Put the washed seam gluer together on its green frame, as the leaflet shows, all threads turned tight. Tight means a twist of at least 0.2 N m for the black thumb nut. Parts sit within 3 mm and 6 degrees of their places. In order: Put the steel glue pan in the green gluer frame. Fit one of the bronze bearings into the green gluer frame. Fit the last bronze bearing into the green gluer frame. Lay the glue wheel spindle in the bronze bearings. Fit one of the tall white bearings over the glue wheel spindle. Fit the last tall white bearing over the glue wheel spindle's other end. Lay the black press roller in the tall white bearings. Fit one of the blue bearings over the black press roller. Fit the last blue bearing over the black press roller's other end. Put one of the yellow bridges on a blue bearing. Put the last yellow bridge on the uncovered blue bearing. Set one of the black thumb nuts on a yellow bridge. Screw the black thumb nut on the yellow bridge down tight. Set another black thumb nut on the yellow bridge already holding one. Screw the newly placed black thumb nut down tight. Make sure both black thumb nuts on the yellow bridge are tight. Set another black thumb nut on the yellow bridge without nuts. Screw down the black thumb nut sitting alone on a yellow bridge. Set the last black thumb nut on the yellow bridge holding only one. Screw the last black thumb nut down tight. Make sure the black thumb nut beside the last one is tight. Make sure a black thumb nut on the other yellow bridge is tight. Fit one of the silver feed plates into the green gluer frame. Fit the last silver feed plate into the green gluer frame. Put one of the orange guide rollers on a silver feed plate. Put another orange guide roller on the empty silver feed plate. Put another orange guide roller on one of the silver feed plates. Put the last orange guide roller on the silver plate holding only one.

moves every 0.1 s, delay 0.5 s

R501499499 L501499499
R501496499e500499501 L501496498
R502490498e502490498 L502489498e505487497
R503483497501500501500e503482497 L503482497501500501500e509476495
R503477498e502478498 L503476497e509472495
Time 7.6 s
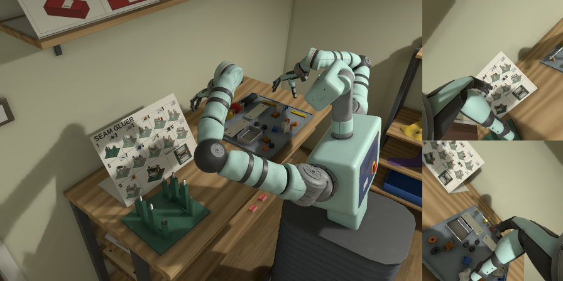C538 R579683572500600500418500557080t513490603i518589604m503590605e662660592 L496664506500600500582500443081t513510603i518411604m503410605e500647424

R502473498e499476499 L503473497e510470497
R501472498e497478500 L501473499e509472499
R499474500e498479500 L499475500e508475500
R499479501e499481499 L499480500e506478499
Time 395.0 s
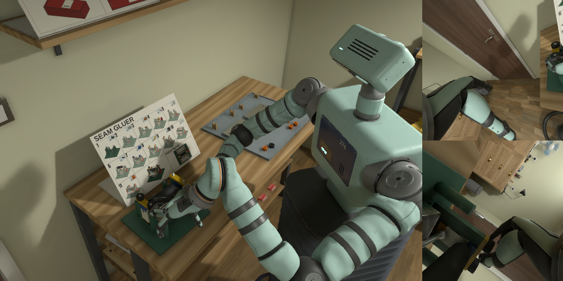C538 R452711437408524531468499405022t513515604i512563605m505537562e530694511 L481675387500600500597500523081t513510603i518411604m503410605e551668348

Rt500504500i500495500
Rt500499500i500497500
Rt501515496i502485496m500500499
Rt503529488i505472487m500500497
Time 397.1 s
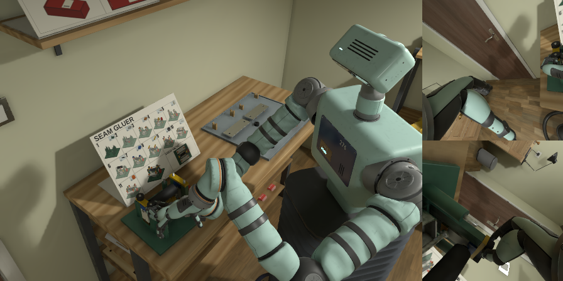C538 R451711436431524569429499429010t512523605i513554605m505537553e534698486 L481675386500600500597500523081t513510603i518411604m503410605e551668348

R502498498500509500500
R502498497500510500500
R502498497500511500500
R502498497500511500500
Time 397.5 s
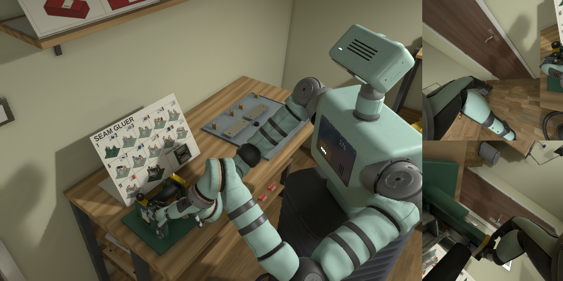C538 R451711437433524571427500431009t512524604i513554605m505537553e535697485 L480675387500600500597500523081t513510603i518411604m503410605e551668348

R503498496500510500500e496484477
R503498496500506500500
hold
hold
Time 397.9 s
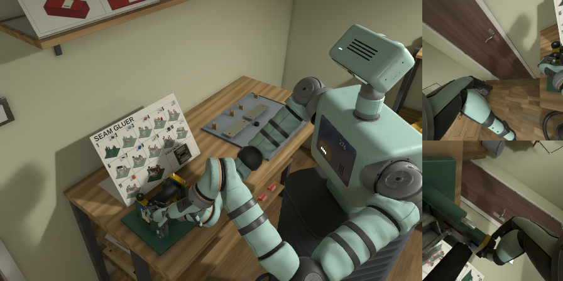C538 R451711437443524578419500441008t512524604i513554605m505537553e535696479 L481675387500600500597500523081t513510603i518411604m503410605e551668348

R502498500500500500500
hold
hold
hold
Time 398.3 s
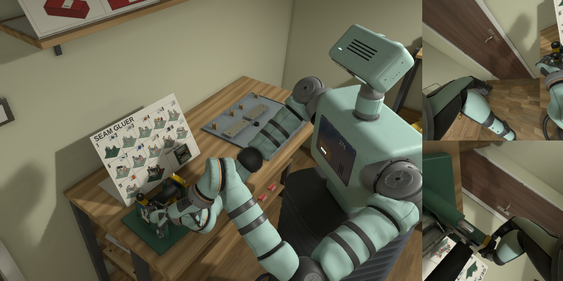C538 R450711437452524584413500451008t512524604i513554605m505537553e534691472 L480675387500600500597500523081t513510603i518411604m503410605e551668348

Rt506530486i506471485m500501499
Rt502513496i502487496
Rt500499500i500501500m500500501
Rt500499500m500499501
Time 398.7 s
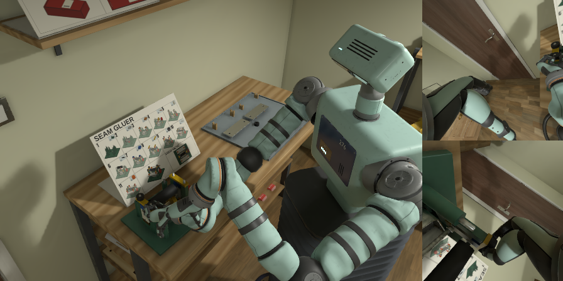C538 R450711438452524584413500451006t512526603i513553605m505537553e534691472 L481675387500600500597500523081t513510603i518411604m503410605e551668348

Rt500499500i500500499
Rt500500499i500500499
Rt500497500i500503500
Rt501492500i500508500m500500504
Rt501492500i500508500m500500505
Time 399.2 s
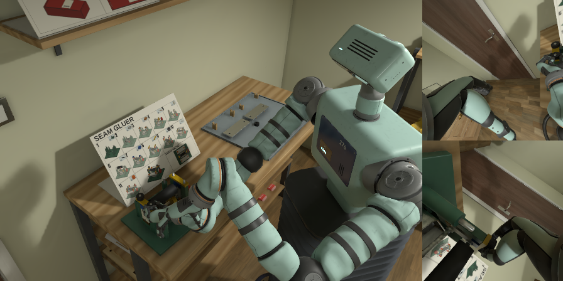C538 R451711437452524585413500451011t512523604i513556605m505537553e534691472 L481675386500600500597500523081t513510603i518411604m503410605e551668348

Rt501495500i500504500m500499506
Rt500499500m500500505
R502498500499495500500
R504498500499489500500
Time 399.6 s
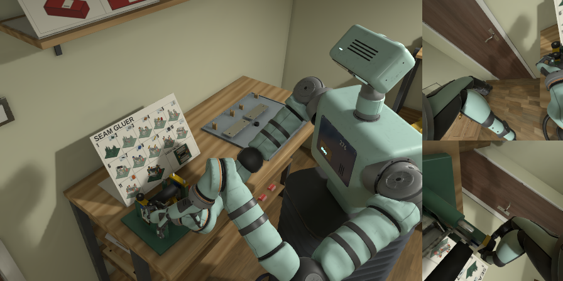C538 R451711437452524584413500451016t512519604i512560605m505537555e534691471 L481675386500600500597500523081t513510603i518411604m503410605e551668348

R504498502500485500500m500500501
R503498503500484500500
R502498503500484500500
R502499503500484501500
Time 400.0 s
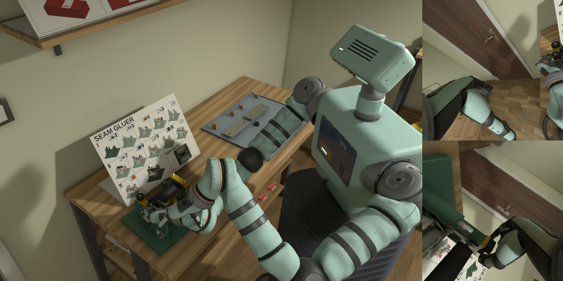C538 R451711436449524583415500448022t512515604i512564605m505536561e534692473 L481675386500600500597500523081t513510603i518411604m503410605e551668348

R502499503500485501500
R502498502500485500500
R502498503500484500500
R502499503500484500500
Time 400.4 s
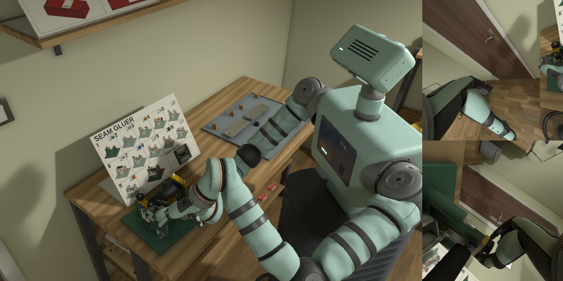C538 R451710436431525568429500429022t512515604i512564605m505536562e534697487 L481675386500600500597500523081t513510603i518411604m503410605e551668348

R502498503500484500500e491488529
R502498503500485500500
R501498502500490500500
hold
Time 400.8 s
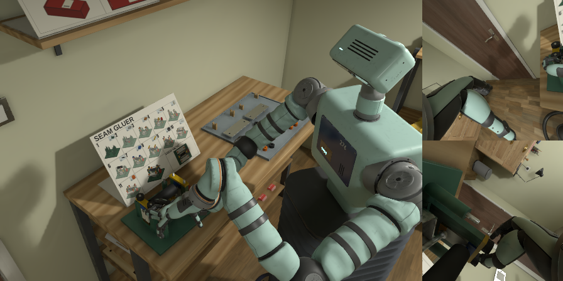C538 R452711436417524550449500414022t512515604i512564605m505536562e532697501 L481675386500600500597500523081t513510603i518411604m503410605e551668348

hold
Rt500501500i500499500
Rt500505500i500496500
hold
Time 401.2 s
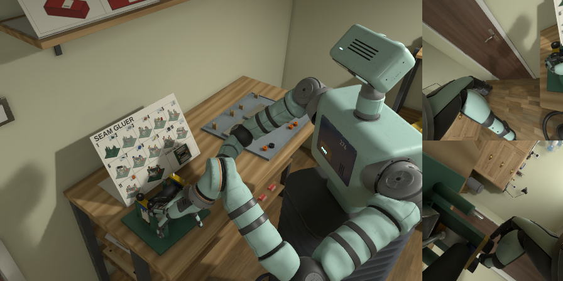C538 R452711437408524532467500405022t512515604i512564605m505536562e529693512 L481675387500600500597500523081t513510603i518411604m503410605e551668348

Ri500496500
Rt500503500i500496500
Rt500503500
Rt500503500i500496500
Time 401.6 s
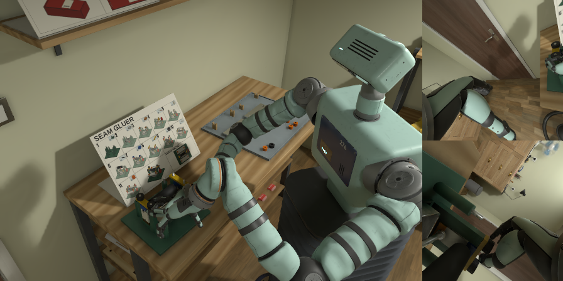C538 R452711437408524531468500405020t513516604i512562605m505536562e529693512 L481675386500600500597500523081t513510603i518411604m503410605e551668348

Rt500499500i500496500
Rt500502500i500498500
Rt502518495i503484495m500500499
Rt503532487i505471487m500500497
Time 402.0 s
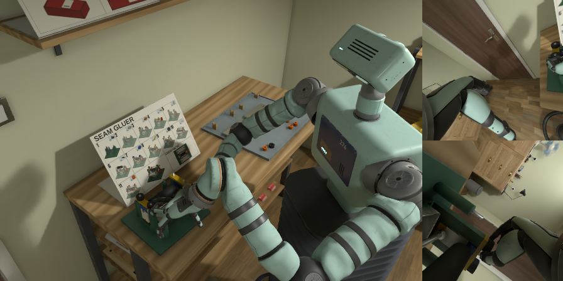C538 R452711437408524531468500405014t513520604i513558605m505536562e529693512 L481675387500600500597500523081t513510603i518411604m503410605e551668348

Rt504537482i506466481
Rm500500497
R501499500500504500500t505536482i506466481m500500497
R501498499500510500500
R501498499500513500500t506537481m500500497
R500498499501513500500
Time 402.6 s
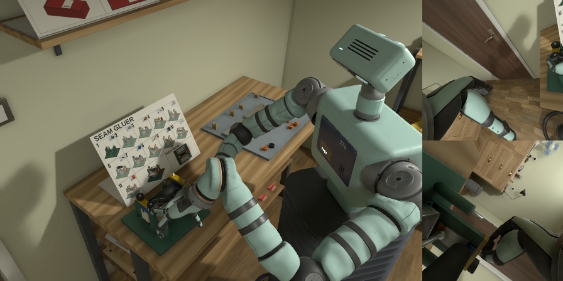C538 R452710437408524531468500405010t513523604i514555605m505536560e529693512 L481675386500600500597500523081t513510603i518411604m503410605e551668348

R499498499501513501500
R499498500500513501500m500500498
R499499500500513500500
R500498500500513500500
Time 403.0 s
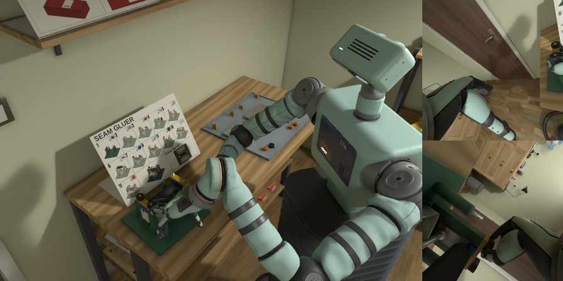C538 R452711436411525539459499409009t512523604i513554605m505536557e531696506 L481675386500600500597500523081t513510603i518411604m503410605e551668348

R500498500500513500500i506468483m500501499
R500499500500513500500
R501499500499509500500
hold
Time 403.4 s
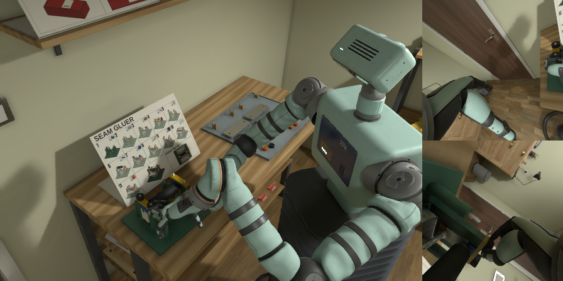C538 R452710436421524556442500418009t513523604i513554604m506536554e533698495 L481675386500600500597500523081t513510603i518411604m503410605e551668348

R502498501500501500500
hold
hold
R501499500500505500500
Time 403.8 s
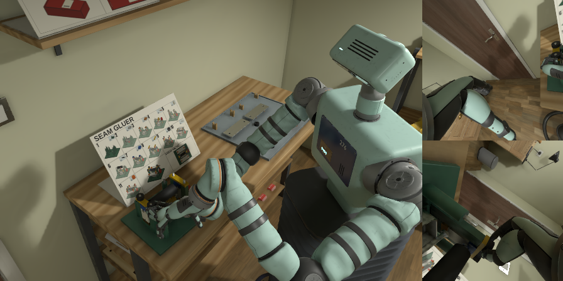C538 R451711436431524569429500429010t512523604i513554604m505537553e534697487 L481675386500600500597500523081t513510603i518411604m503410605e551668348

R501499500500509500500
R500498500500511500500
R500498500500512500500
R500499500500512500500
R500499500500511500500e495483477
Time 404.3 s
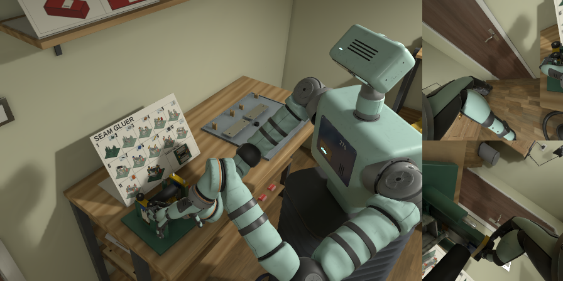C538 R451711436433524571427499432010t512523604i513554604m505537553e534697484 L481675386500600500597500523081t513510603i518411604m503410605e551668348

R501498501500508499500t508538480
hold
R500499504500501500500
R500499504
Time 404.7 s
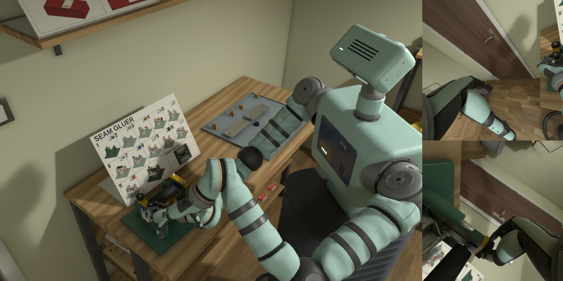C538 R451711436443524579419499442010t512522604i513553604m505537553e535695477 L481675386500600500597500523081t513510603i518411604m503410605e551668348

R501498502500500500500
hold
hold
hold
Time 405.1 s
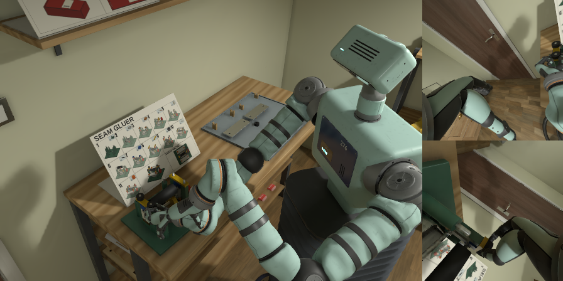C538 R452710435452524584413500451009t513524604i513553604m505537553e534690471 L481675386500600500597500523081t513510603i518411604m503410605e551668348

R501498502
hold
hold
hold
hold
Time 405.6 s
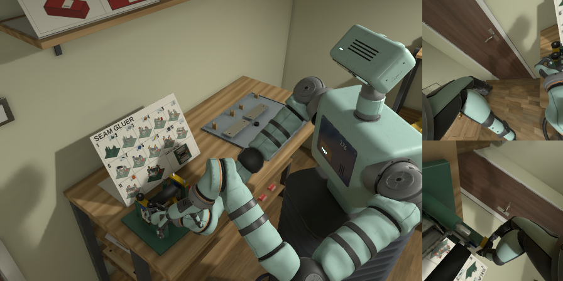C538 R452710435452524584413500451008t514525604i514553604m505537553e534690470 L481675386500600500597500523081t513510603i518411604m503410605e551668348

Rt503521492i503481492
Rt500502500i500498500
Rt500499500i500501500
Rt500499500i499501500
Rt500499499i500501499
Rt500498500i500502500
Rt500492500i500508501m500499503
Ri499510501m500499506
Rt499496500i499506500m500499506
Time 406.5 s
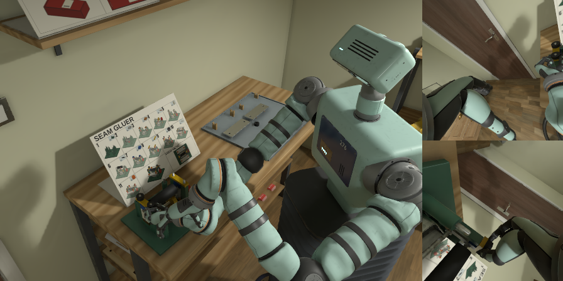C538 R452710435452524584413500451012t514522604i514556605m505537553e534690470 L481675386500600500597500523081t513510603i518411604m503410605e551668348

Ri499500500m500500505
R501499502500497500500i500498500m500500504
R500499504500491500500
R501499505500486500500
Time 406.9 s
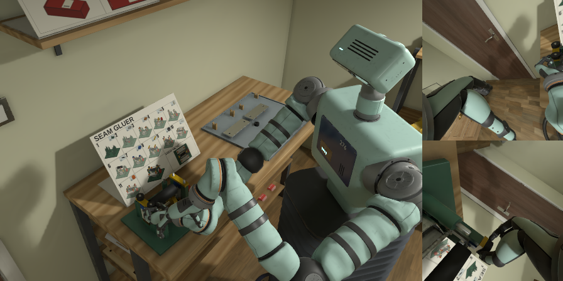C538 R452710435452524584413500451021t514516604i513563605m506536556e534690470 L481675386500600500597500523081t513510603i518411604m503410605e551668348

R502499505500484501500
R502499504500484501500
R502498503500485500500
R503498502500485500500
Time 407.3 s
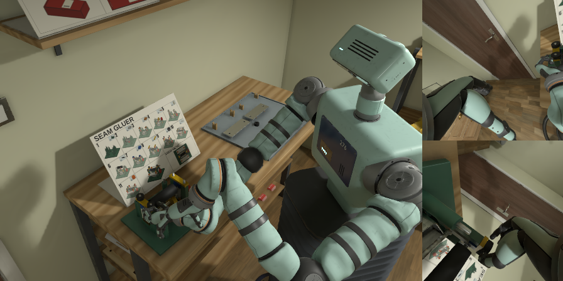C538 R451710436447524581416500445022t513515604i513563605m505536562e534693475 L481675386500600500597500523081t513510603i518411604m503410605e551668348

R503499502500484500500
R502498503500484500500
R502498504500484500500
R501499503500484500500e491489530
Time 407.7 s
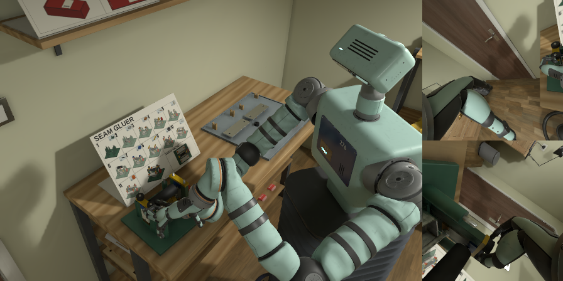C538 R451710436429524566432500427022t513515604i513563605m505536562e533697489 L481675386500600500597500523081t513510603i518411604m503410605e551668348

R501499503500484500500
R501498503499488500500
R501498502499494500500
hold
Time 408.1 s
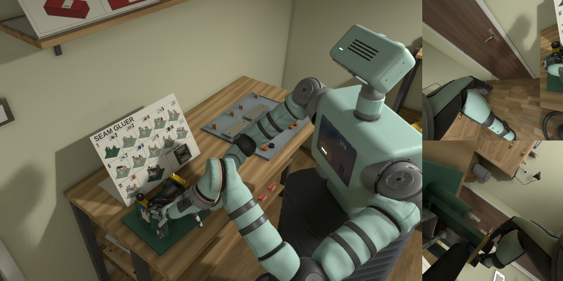C538 R452710436415524547452500412022t513515604i513563605m505536562e531696503 L481675386500600500597500523081t513510603i518411604m503410605e551668348

hold
Rt500504500i500495500
hold
Rt500504500i500495500
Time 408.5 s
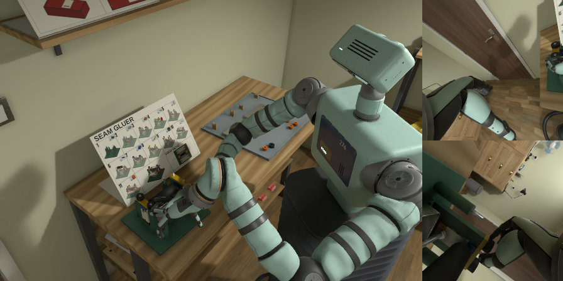C538 R452711437408524531468499405022t513515604i513563605m505536562e529692512 L481675387500600500597500523081t513510603i518411604m503410605e551668348

Rt500504500i500495500
Ri500495500
Rt500503500i500499500
Rt500503500
Rt500504499i501493498
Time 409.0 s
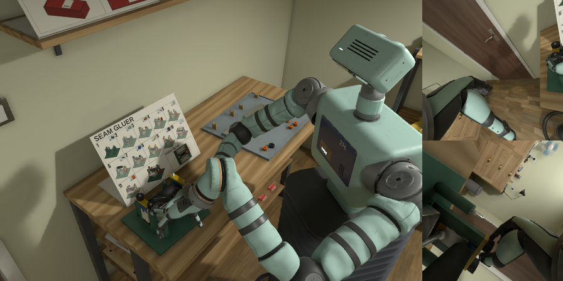C538 R452711437408524531468499405017t513518604i513559605m506536562e529692512 L481675386500600500597500523081t513510603i518411604m503410605e551668348

Rt501518494i503478492m500500498
Rt503531487i506466484m500500497
R501498500500503500500t505535483i508463480
R501498499500508500500t505535482m500500497
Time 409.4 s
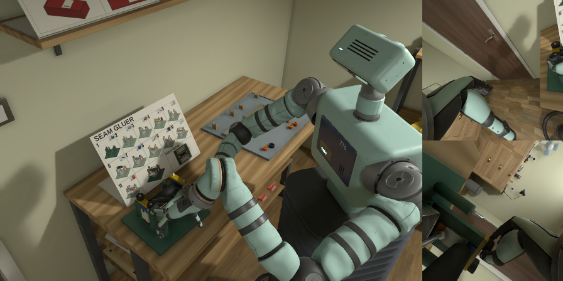C538 R452710437408524531468499405012t513522604i513557606m506536562e529692512 L481675386500600500597500523081t513510603i518411604m503410605e551668348

R501498499500511500500t505536482
R501498499500513500500m500500497
R501499499500513500500
R502498498500513500500
R502498498500513500500m500500497
R502498498500513500500
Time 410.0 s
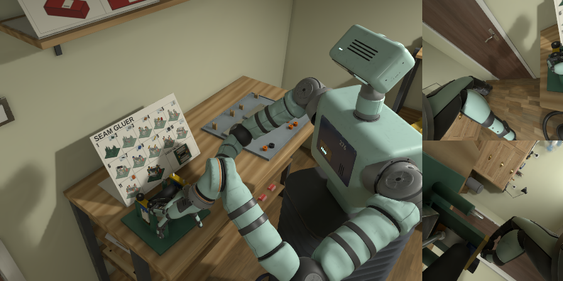C538 R452711436410524536463499407010t513523604i513554605m506536559e529694509 L481675386500600500597500523081t513510603i518411604m503410605e551668348

R503498498500514500500
R503498498500514500500
R502498498500511501500t506536481m500501499
hold
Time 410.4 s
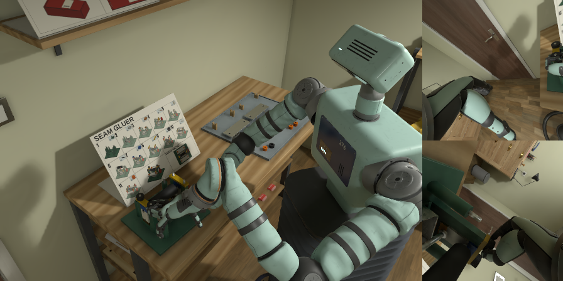C538 R451711437420525554444500417009t512523604i513553605m506536556e532697497 L480675387500600500597500523081t513510603i518411604m503410605e551668348

R503498500500502500500
hold
hold
R502498500500505500500
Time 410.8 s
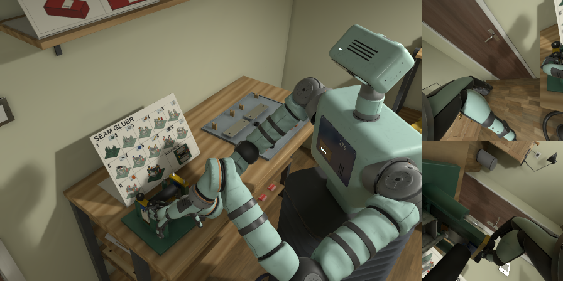C538 R451711436431525569429500429009t512523604i513553605m506536553e534697486 L481675386500600500597500523081t513510603i518411604m503410605e551668348

R502498500500510500500
R501498499500511500500
R501498499500511500500
R502498499500512500500
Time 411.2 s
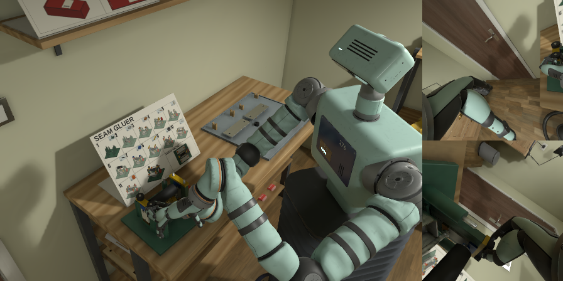C538 R451711436433524570427499431010t512523604i513553605m506537553e534697485 L480675386500600500597500523081t513510603i518411604m503410605e551668348

R503498497500511500500e496483476
R503497497500506500500
R504497497
hold
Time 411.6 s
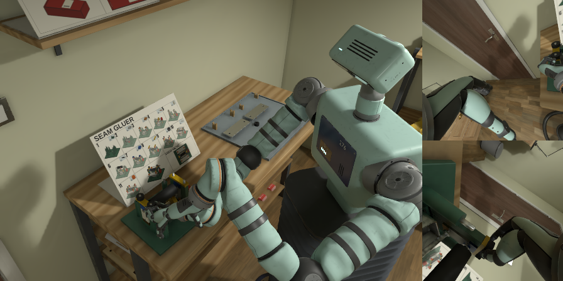C538 R451711436441524577421500439010t512523604i513553605m506537553e534695479 L481675386500600500597500523081t513510603i518411604m503410605e551668348

R504498497500501500500
hold
hold
R502498500500500500500t508535482i507466481m500501500
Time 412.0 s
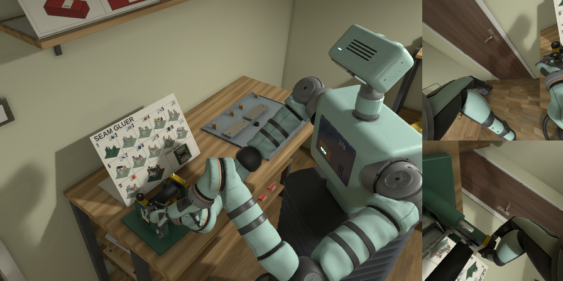C538 R450711437452524584413500451008t511524604i513553605m506537553e533691472 L480675387500600500597500523081t513510603i518411604m503410605e551668348

hold
hold
hold
R501498500500500500500
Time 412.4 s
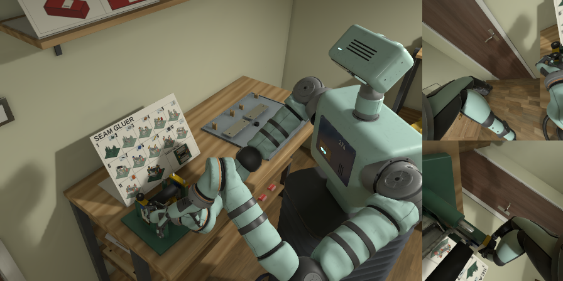C538 R450711437452524584413500451008t511524604i513553605m506537553e533690472 L480675387500600500597500523081t513510603i518411604m503410605e551668348

hold
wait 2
R501498501500500500500
hold
hold
